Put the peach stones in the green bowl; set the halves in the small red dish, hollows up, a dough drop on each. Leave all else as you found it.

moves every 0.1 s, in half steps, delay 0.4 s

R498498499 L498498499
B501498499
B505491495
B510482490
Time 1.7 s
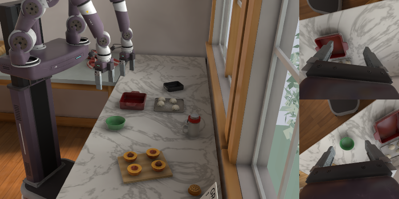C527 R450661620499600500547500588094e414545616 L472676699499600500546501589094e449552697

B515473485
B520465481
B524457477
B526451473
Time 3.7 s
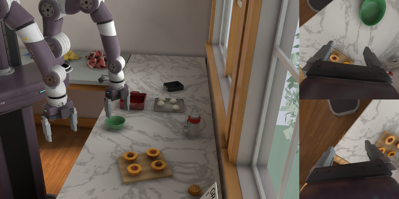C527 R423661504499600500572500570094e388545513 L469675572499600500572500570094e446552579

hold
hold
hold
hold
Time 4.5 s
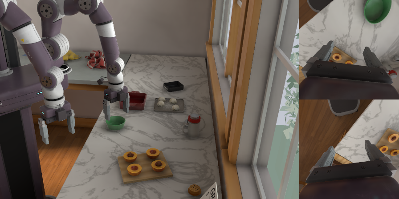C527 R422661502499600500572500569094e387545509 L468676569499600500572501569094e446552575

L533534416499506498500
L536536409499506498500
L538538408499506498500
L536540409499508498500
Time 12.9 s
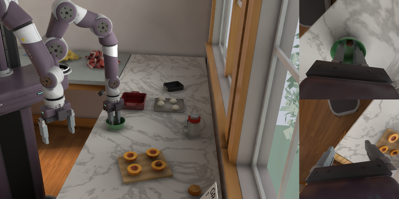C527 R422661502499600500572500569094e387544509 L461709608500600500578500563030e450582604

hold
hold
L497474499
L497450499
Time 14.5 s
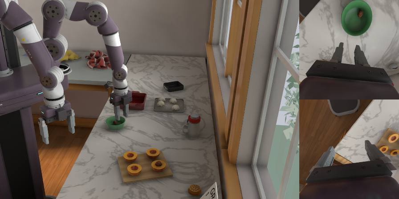C527 R422661502499600500572501569094e388544509 L473690588499600501578500563036e450567586

L554498404
L554500404497500499500
L555502402
L555504402
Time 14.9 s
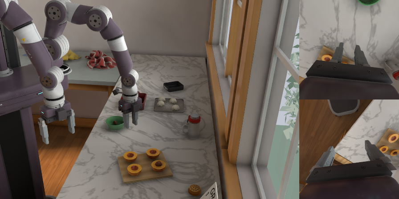C527 R422661502499600500572501569094e387544509 L485689568499600502578499563036e454569574

L555506402
L554506404
L551510407
L548516413
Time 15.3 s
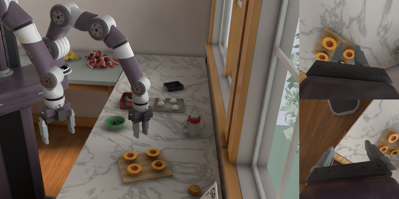C527 R422661502499600500572501569094e388544509 L497690548499600501578500563036e459576563

L533526438
L519530464
L508524483
L501514494
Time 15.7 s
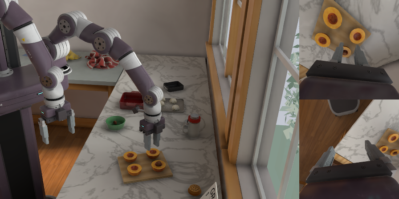C527 R422661502499600500572500569094e388544509 L508692529499600501578500563036e464587552

hold
L497500499
hold
hold
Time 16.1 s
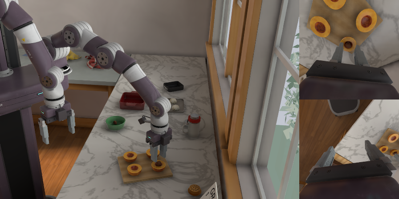C527 R422661502499600500572500569094e387544509 L514698519499600501578500563036e466598547

hold
L497500499
L497504499
L499508498
L499508498
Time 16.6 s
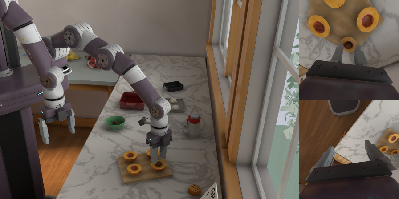C527 R422661502499600500572500569094e388544509 L514699519499600500578500563036e466599547

L497508499
L497508499
L496508498
L496508498
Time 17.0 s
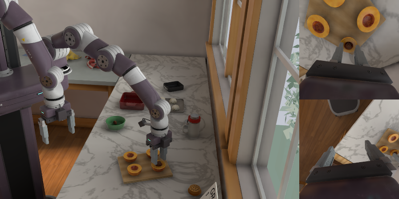C527 R422661502499600500572500569094e388544509 L514700519499600501578500563036e466600547

L497506499
hold
hold
hold
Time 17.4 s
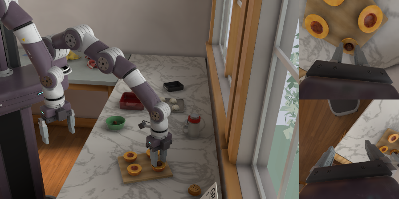C527 R422661502499600500572500569094e388544509 L514702519499600501578500563036e467602547

L497498499500500500479
hold
hold
hold
hold
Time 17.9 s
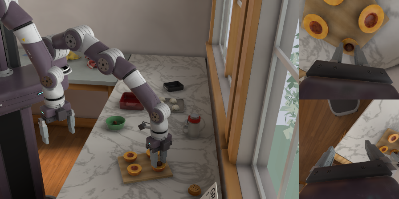C527 R422661502499600500572500569094e388544509 L514703519499600500578500563036e467603547

L498496501499500498496
hold
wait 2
L493474504
L490452514
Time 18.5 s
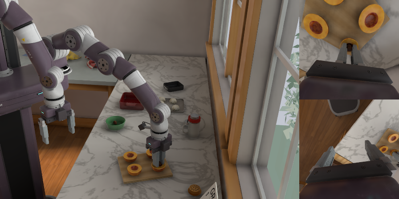C527 R422661502499600500572501569094e388544509 L514703518500600500578500563018e467603547

L474442541
L457450569
L446464586
L442482593
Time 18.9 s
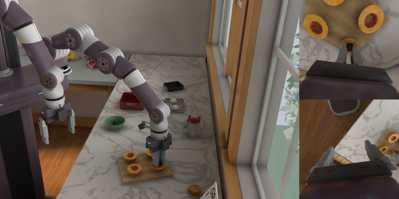C527 R422661502499600500572501569094e388544509 L514702519500600500578500563018e466601547

L441492596
L441494599e475464553
L441496599
L439500600
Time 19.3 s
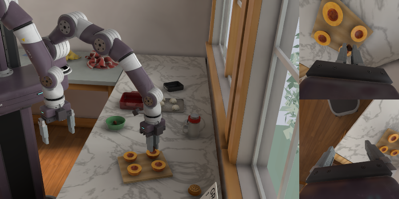C527 R422661502499600500572500569094e388544509 L506692531501600499578500563018e463584554

L439502597
L441504596
L442504598
L441506599
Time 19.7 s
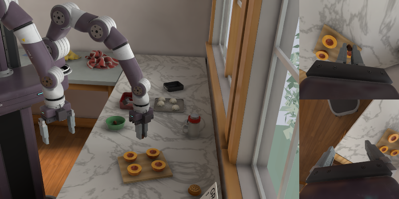C527 R422661502499600500572501569094e387544509 L495691552500600499578500563018e457575565

L441506599503500501500
L442508598
L441508596
L443508592
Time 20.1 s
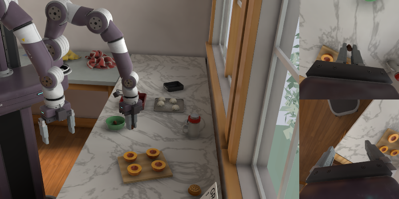C527 R422661502499600500572500569094e387544509 L483692572500600499578500563018e453571577

L454506576
L466506554
L480502528
hold
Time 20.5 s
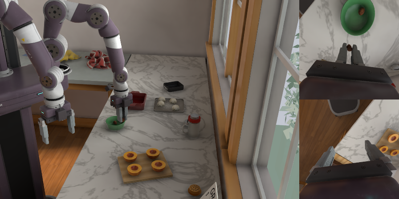C527 R422661502499600500572500569094e387544509 L471694592500600499578500563018e450569590

hold
L500498500
hold
hold
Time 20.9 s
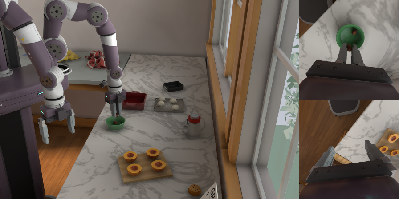C527 R422661502499600500572500569094e387544509 L464695604500600499578500563018e447570599

L498500501
L500500500
hold
hold
hold
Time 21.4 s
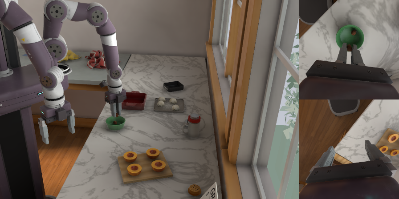C527 R422661502499600500572501569094e387544509 L464695604500600500578500563018e447570599

Re502500499 L497518499e503520501
Re503500498 L499540498e511540502
L500548500
L500544500
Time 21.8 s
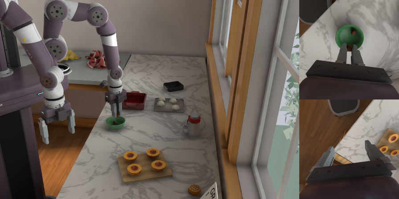C527 R422661502499600500572500569094e387544509 L464695604500600500578500563018e447570599

L499540498
L497532499
L497518499
L497506499502500499512
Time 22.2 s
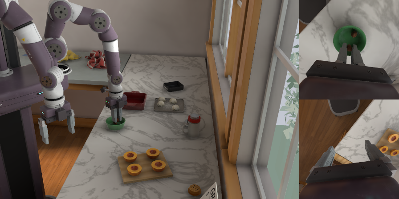C527 R422661502499600500572501569094e388544509 L465703604500600500578501563018e449576599

L498500501
L498498501500500500500
hold
hold
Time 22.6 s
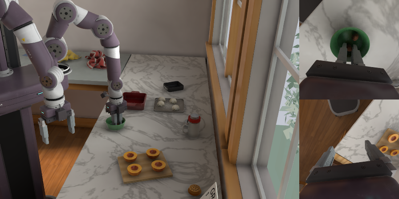C527 R422661502499600500572500569094e388544509 L464709604500600500578500563018e452583600

hold
hold
L497476499
L497454499
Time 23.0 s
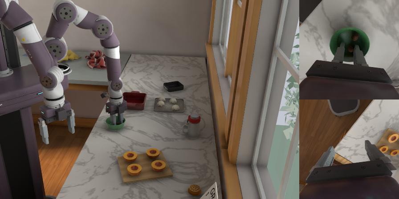C527 R422661502499600500572501569094e388544509 L464709604500600500578500563030e452583600

L501436497
L502432492500500500535
L516440473
L534454449
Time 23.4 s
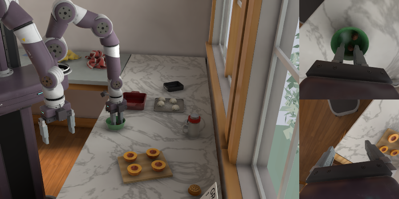C527 R422661502499600500572501569094e388544509 L465706604500600500578500563030e451582600

L547472429
L557482415
L558490409
L558492409
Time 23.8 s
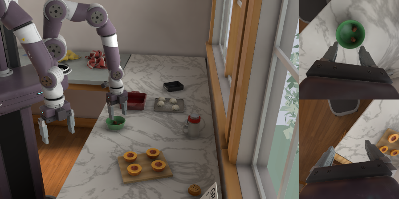C527 R422661502499600500572501569094e388544509 L467694600500600500578500563065e448570596

L559494408
L558496409
L558500409
L559502411
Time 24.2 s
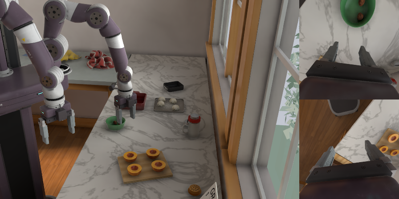C527 R422661502499600500572501569094e388544509 L479691583500600501578500563065e451568585

L561504410
L558508409
L553520417
L548532428
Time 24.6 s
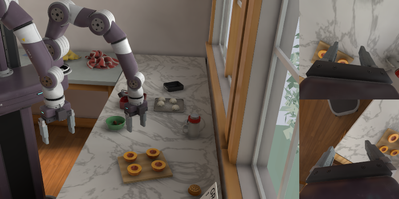C527 R422661502499600500572501569094e388544509 L491691565499600501578500563065e456572573

L530540451
L512540475
L502528492
L499514498
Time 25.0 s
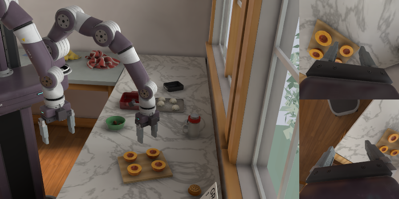C527 R422661502499600500572500569094e388544509 L503694547499600501578500563065e462580563

L497506499
hold
hold
hold
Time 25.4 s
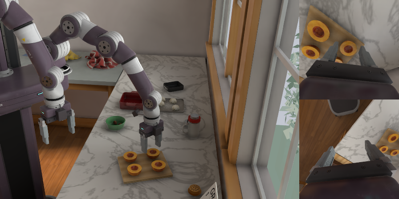C527 R422661502499600500572501569094e388544509 L507701542499600501578500563065e465590559

hold
L498500501
L500504500
L500508500
L497508499
L497508499
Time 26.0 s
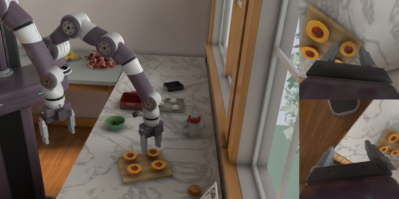C527 R422661502499600500572501569094e388544509 L507702542500600501578500563065e466590559

L497506499499500498500
L497506499
L497506499
hold
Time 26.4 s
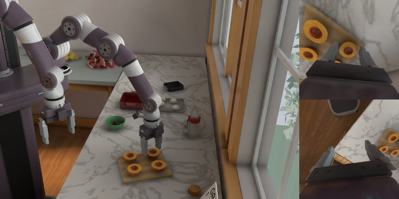C527 R422661502499600500572501569094e388544509 L507704542500600501578500563065e466592559

hold
L498498501
Re502500499 Le497508502
hold
